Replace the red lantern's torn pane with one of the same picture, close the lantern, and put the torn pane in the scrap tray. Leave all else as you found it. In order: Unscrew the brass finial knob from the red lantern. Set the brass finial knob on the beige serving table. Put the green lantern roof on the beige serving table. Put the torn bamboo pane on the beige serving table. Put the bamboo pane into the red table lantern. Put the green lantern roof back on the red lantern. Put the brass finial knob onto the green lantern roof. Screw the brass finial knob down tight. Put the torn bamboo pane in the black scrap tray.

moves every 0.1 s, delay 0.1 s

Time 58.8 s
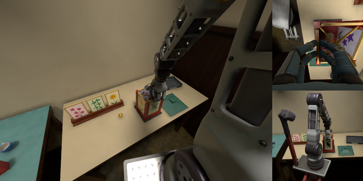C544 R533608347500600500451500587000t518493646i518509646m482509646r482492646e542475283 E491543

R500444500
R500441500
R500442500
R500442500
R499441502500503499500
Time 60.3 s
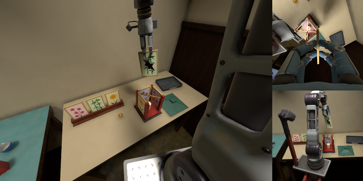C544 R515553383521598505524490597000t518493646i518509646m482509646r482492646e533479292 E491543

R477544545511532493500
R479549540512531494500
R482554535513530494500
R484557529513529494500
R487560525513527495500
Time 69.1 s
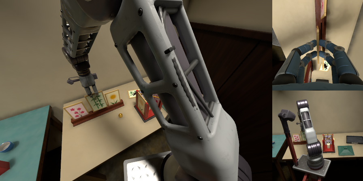C544 R439603349499600500452499588000t518493647i518509647m482509646r482492646e502489294 E491543

R554465477499499499500
R556465480
R557465483
R557464486
R558465490
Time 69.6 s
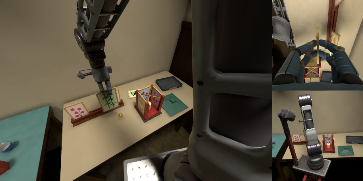C544 R464587339499600500451500587000t518493647i518509647m482509646r482492646e522477280 E491543

R559466493
R561468497500499499500
R561469501
R562471505
R563473508
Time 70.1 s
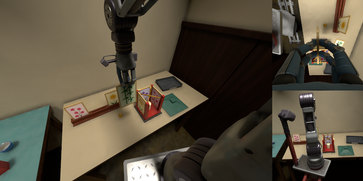C544 R497569336499600500450500587000t518493647i518509647m482509646r482492646e544471260 E491543

R564477512
R564483517
R558494520
R548507519
R532519516
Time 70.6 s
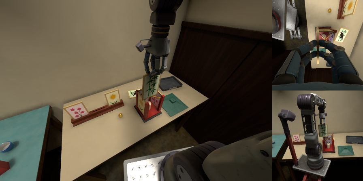C544 R524561342499600500450500587000t518493647i518509647m482509646r482492646e547471255 E491543

R517526509
R506523504
R501512501
hold
hold
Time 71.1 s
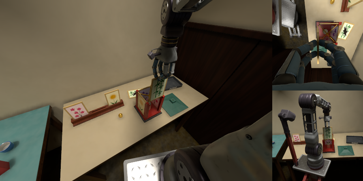C544 R533570346500600499450500587000t518493647i518509647m482509646r482492646e546471260 E491543

R500500500
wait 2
R500501500
R501504500501500501500
R501506501
R501506501
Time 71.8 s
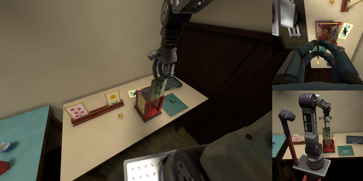C544 R533572347499600501450499587000t518493647i518509647m482509646r482492646e546471260 E491543

R500506501500500501500
R500506500
R500506500
R500506499
R500506499
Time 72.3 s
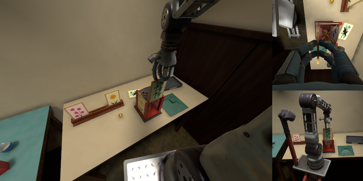C544 R533574347498600500450499587000t518493647i518509647m482509646r482492646e546471261 E491543

R500506500
R500506501
R500504500
R500502500
hold
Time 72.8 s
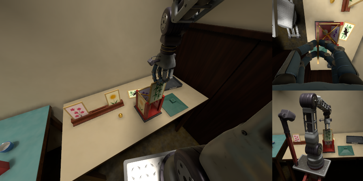C544 R533577347498600500450499587000t518493647i518509647m482509646r482492646e546471263 E491543

hold
R500502500
R500512500
R500524500
R500533500
R500535500
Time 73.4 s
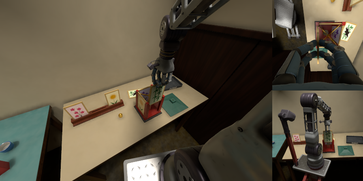C544 R533585347498600500450499587000t518493647i518509647m482509646r482492646e545472267 E491543

R500537500
R500537500
R500538500
R500537500
R500534500
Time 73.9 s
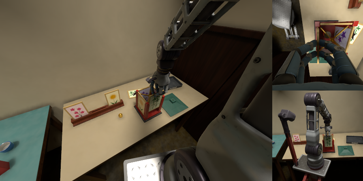C544 R533604347498600500450499587000t518493647i518509647m482509646r482492646e543474280 E491543

R500529500
R500523500
R500516500
R500508500
hold
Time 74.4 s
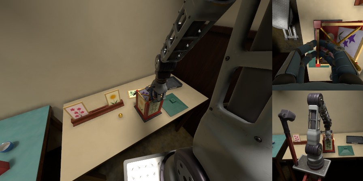C544 R533615347498600500450499587000t518493647i518509647m482509646r482492646e542477289 E491543

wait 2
R500500500t500508497i500488495m500490496r500510496
R500501500t500499500i500499500m500499500r500501500
Ri500501500m500501500r500499500
hold
Rt500500499i500501499m500501499r500500499
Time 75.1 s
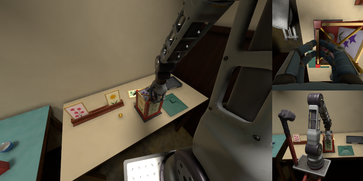C544 R533615347498600501450499587004t518491648i518511648m482511647r482491647e542477289 E491543

Rt500499499r500499499
Rt500495499i500504499m500505499r500495499
Rt500491500i500508500m500508500r500491500
Ri500507500
Ri500504500m500504501r500495501
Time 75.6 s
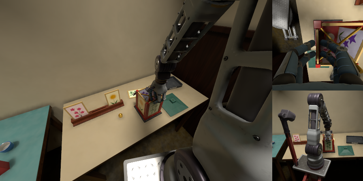C544 R533615347498600501450499587018t518483647i518517647m482517646r482484646e542477289 E491543

hold
hold
Rm500499500
hold
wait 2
R500497500
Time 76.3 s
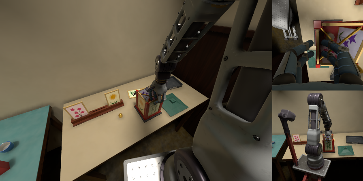C544 R533615347498600501450499587020t518482647i518518647m482518647r482482647e542477289 E491543

R500486500
R500472500
R500459500
R501456501500499499500t500499500i500501500m500502500r500499500
R508466505500498499500t500495500i500505500m500505500r500495500
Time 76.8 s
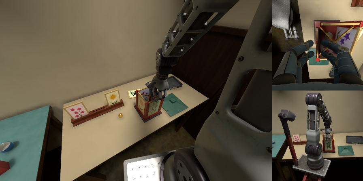C544 R533603347498600501450499587020t518482647i518518647m482518647r482482647e544474277 E491543

R517482511499495500500t500492500i500508500m500508500r500492500
R530500519499491500500t500493500i500508500m500508500r500492500
R539513525500487500500m500505500
R546524529500483499500
R547530530500479499500
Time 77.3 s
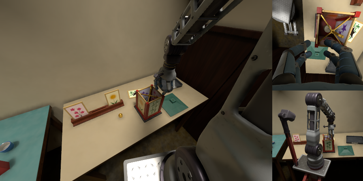C544 R546599355498600500438499578037t518474647i518527647m482526647r482473647e547476285 E491543

R546535530500477499500
R545537529501477499500
R543540527501477499500
R540543525501478499500
R535547523500480498500
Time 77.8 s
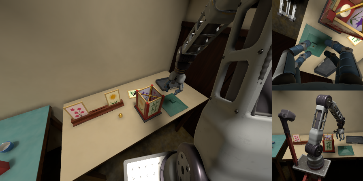C544 R567615368499600500415499552038t518474647i518527647m482527647r482473647e556484305 E491543

R529548519500483498500
R519542513501488499500
R511532507501493500500
R504517503
R501507501500499499500
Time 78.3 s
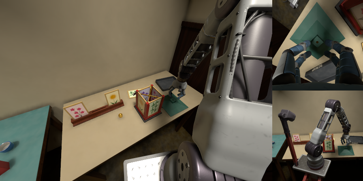C544 R580638377500600500404500528038t518474647i518527647m482527647r482473647e565498324 E491543

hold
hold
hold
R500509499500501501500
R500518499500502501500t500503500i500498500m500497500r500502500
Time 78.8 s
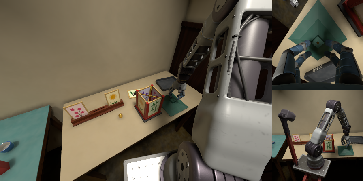C544 R580639377500600500404500528038t518474647i518527647m482527647r482473647e565499325 E491543

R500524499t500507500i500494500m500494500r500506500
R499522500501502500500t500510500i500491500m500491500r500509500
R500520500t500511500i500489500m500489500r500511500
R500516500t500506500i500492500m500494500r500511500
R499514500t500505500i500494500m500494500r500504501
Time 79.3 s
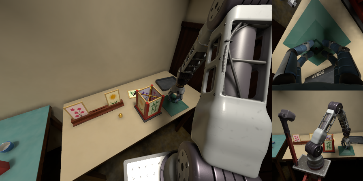C544 R580648377501600501405500531015t518486647i518517647m482516647r482481645e567504329 E491543

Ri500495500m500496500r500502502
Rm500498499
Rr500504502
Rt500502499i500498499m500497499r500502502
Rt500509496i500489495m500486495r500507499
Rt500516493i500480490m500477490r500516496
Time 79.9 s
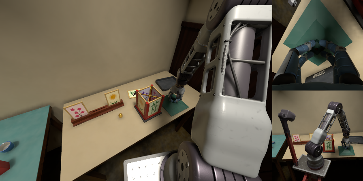C544 R580648377502600501405501531007t518488647i518511647m482516647r482481644e566504330 E491543

R498507500t500512494i500485492m500480491r500514497
R499500499t500501498i500501499m500494497r500501501
R499492499t500489500i500516502m500509500r500485505
R500486499t500485501i500522503m500514501r500480506
R500486500t500484501i500520503m500516501
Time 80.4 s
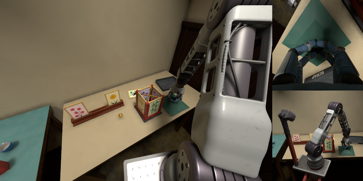C544 R580646377500600500405500530012t519484646i518512644m482515645r482484644e566502328 E491543

Rt500492500m500510501
Rm500504500r500497500
hold
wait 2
R504507501
R507513502499501500500t500501500i500499500m500498500r500502500
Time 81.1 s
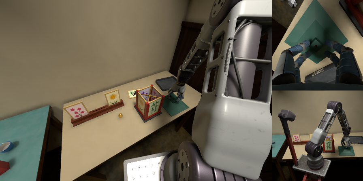C544 R580644377500600500405500530039t519473646i518527646m482527646r482473647e567502327 E491543

R506518502t500504500i500495500m500495500r500505500
R502516501t500508500i500492500m500492500r500509500
R500511500t500510500i500489500m500489500r500511500
Rt500511500i500489500m500489500r500511500
Rt500502499i500495498m500495498r500506498
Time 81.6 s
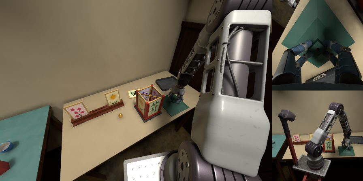C544 R582651377500600500405500531022t519481646i518519647m482519647r482482647e568506331 E491543

Rt500509496i500484493m500484493r500517493
Rt500518490i500471484m500471484r500529483
Rt500521490i500470484m500470484r500531483
Rt499515493i500476488m500477489r500526487
hold
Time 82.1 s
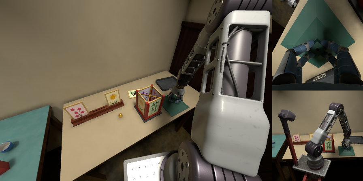C544 R582651377500600500405500531015t520485645i518516645m482515645r482484646e568506331 E491543

hold
R500484500
R499466500
R498447500i500474487m500475488r500527486
R497438499
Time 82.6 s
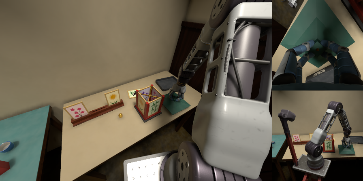C544 R581642377500600500405500531015t519485645i518516645m482515645r482484646e567502328 E491543

R494432498500499500500t499518492i500470484m500472485r500531483
R491432497t499520490i500467481m500468482r500534480
R486433497t499521489i500465479m500467480r500536478
R482434495500499500500
R476437493
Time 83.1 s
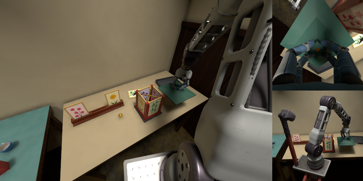C544 R577609376500600500405500530015t519485644i518516645m482515645r482484646e560486308 E491543

R470440491
R461447489500499501500
R453455487
R445467485
R440478484499499500500
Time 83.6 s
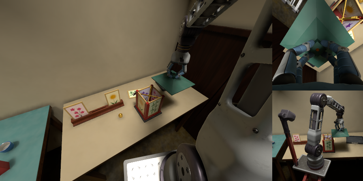C544 R555581369500600501404500529014t519486644i518516645m482515645r482484646e549475285 E491543

R437492482
R438503482
R447512485
R460517490
R478522495500499501500
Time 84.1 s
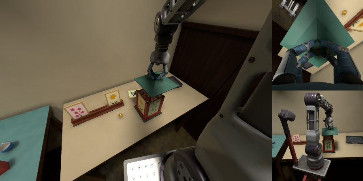C544 R528582361500600500404500528014t519486644i518516645m482515645r482484646e542474279 E491543

R491524498
R499517500
R500507500
hold
hold
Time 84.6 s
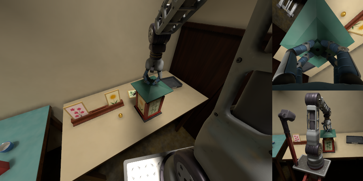C544 R526589361500600500404500527014t519486644i518516645m482515645r482484646e541475283 E491543

hold
R500505499502501501500
R500510499503501501500
R501515499502501501500
R500516500
R500518500
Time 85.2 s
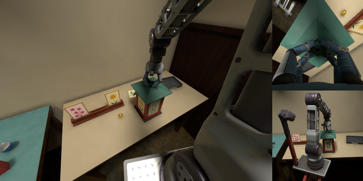C544 R526594361498600502404498528014t519486644i518516645m482515645r482484646e541475284 E491543

R500517500
R500517500
R500516500
R500510500
hold
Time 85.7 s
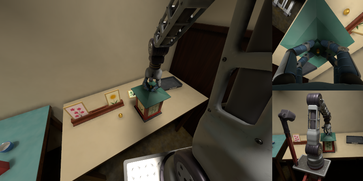C544 R526602361498600502404498528014t519486644i518516645m482515645r482484646e540477289 E491543

hold
R500500500
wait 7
Rt499520490i500467481m500468481r500534480
Rt500510496i500483493m500483493r500518493
Rt500499500i500499500m500500501r500500501
Ri500501500m500501500r500499500
hold
Rt500500499i500501499m500501499r500499499
Rt500499500i500501500r500499500
Rt499494500i500506500m500506500r500494500
Rt499491501i500507500m500508500r500491500
Rt499490502i500507501m500509501r500491500
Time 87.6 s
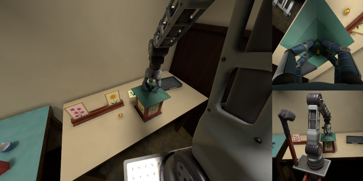C544 R526602361498600502404498528027t519479645i518522646m482521646r482478646e540477289 E491543

Rt499495502i500504501m500504501r500496501
R500493500t500499502i500501501
R500483500t500501500r500501500
R500475499t500501500
R500474499
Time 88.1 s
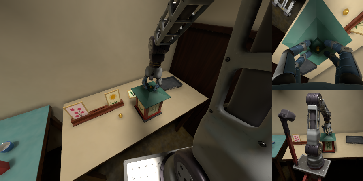C544 R526596361498600503404498528035t519475646i518526647m482526647r482475647e541476285 E491543

R500480500
R500490501
R500498500
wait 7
R492493498500498500500
R480487494500495500500
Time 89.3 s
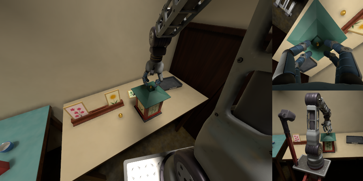C544 R526591360498600502404498528035t518475647i518525647m482526647r482475646e541475282 E491543

R462490489500491499500
R449500486500487499500
R442513484500483499500
R442523484500480500500
R445533485499479500500
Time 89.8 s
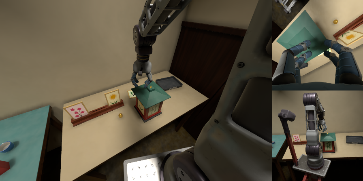C544 R504591354500600503400500507035t518475647i518525647m482526647r482475646e534475282 E491543

R449539485499478500500
R454546487499477500500
R460551489500477500500
R467556491500478500500
R473559492499478500500
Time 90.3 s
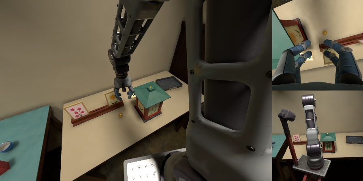C544 R480613347500600501405501469035t518475647i518525647m482526647r482475646e517483295 E491543

R480562495499480500500
R486562496500483500500
R492555497500487501500
R496544499500491501500
R499525500
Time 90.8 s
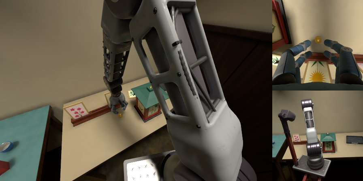C544 R472642345500600500419500442035t518475647i518525647m482526647r482475646e501498310 E491543

R499509500
R500500500500500500500
hold
hold
hold
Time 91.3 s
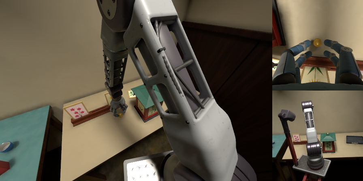C544 R472647345500600500420500440035t518475647i518525647m482526647r482475646e500500311 E491543

R500510501
R500520502t500502500i500498500m500498500r500501500
R500525502t500505500i500495500m500495500r500504500
R500522501i500495500
R500521500t500505500i500495500m500495500r500504500
R500517500t500505500i500495500m500495500r500504500
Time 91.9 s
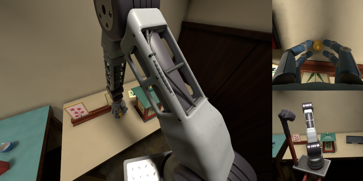C544 R472656345500600500420500440026t518479647i518521647m482521647r482478646e496507317 E491543

R500510500t500505500i500495500m500495500r500504500
R500504500t500505500i500495500m500495500r500504500
Rt500505500i500495500m500495500r500504500
Rt500505500i500495500m500495500r500504500
Rt500505500i500495500m500495500r500504500
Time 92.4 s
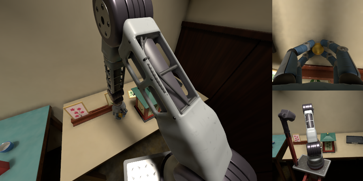C544 R472660345500600500420500440012t518487647i518515647m482515647r482483646e494509318 E491543

Rt500501500i500494500m500499500r500504500
Rt500499500i500500499r500504501
Ri500500499r500504500
Rr500505500
R500498500r500506500
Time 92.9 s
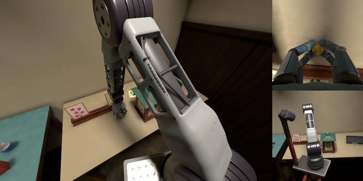C544 R472660345500600500420500440010t518487647i518513647m482514647r482488647e494509318 E491543

R500494500t500504498i500495498m500494498r500505498
R500483500500499500500t500508497i500489496m500488495r500510495
R500469500500496500500t500508497i500488496m500487495
R502454500500493500500r500510495
R505443501500489500500t500507497i500489495m500488495r500511495
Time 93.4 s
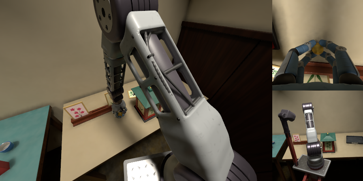C544 R472651345500600500422500437006t519489646i518511646m482512646r482491646e499501312 E491543

R509437502500485500500t500509496i500488494m500487495r500512494
R512435504500482500500i500486494m500486494r500514494
R517437505500481500500i500487494
R522439506500480500500
R529442508500479499500
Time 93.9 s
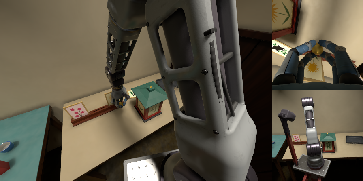C544 R478620347499600501443500418004t519490646i518510646m482511646r482491646e517484296 E491543

R535446510500478499500
R542452512499478500500
R548458513499479500500
R553466515500480499500
R558474516501482499500
